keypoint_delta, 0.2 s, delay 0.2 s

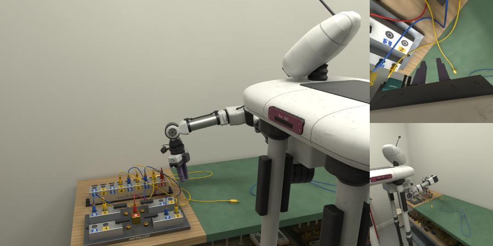R -17 643 1281, 21 97 -10, 44 0 90, 26. Base. Camera 774, -1 29 96, 100 2 0

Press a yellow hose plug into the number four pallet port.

R514519501565477486555477490 B500500500
